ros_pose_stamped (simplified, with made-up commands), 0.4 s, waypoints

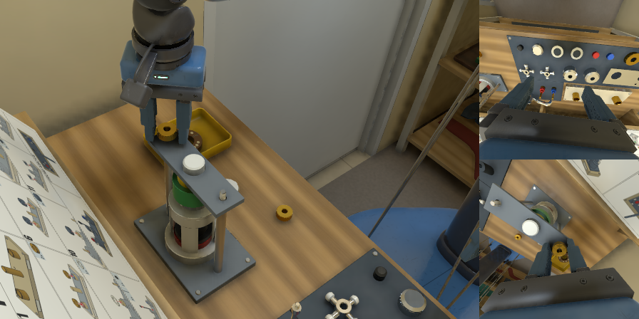R 692 -170 199, 0 0 -100, 81 -58 0, 33. L 467 221 184, 28 0 -96, 0 100 0, 94. Base. Camera 916 297 703, -41 -54 -73, -84 54 6
right_pose: {position: {x: 0.6920, y: -0.1697, z: 0.1994}, orientation: {x: 0.889, y: 0.457, z: 0.001, w: 0.000}}
right_gripper: {position: 0.0328}
left_pose: {position: {x: 0.4670, y: 0.2211, z: 0.1844}, orientation: {x: 0.001, y: 0.990, z: 0.000, w: 0.139}}
left_gripper: {position: 0.0940}
base: {forward: 0.0000, left: 0.0000, turn_left: 0.000}

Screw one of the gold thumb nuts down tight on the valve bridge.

right_pose: {position: {x: 0.6923, y: -0.1697, z: 0.1994}, orientation: {x: 0.607, y: 0.795, z: 0.001, w: 0.000}}
left_pose: {position: {x: 0.4669, y: 0.2212, z: 0.1844}, orientation: {x: 0.001, y: 0.990, z: 0.000, w: 0.139}}
base: {forward: -0.0001, left: 0.0000, turn_left: 0.000}
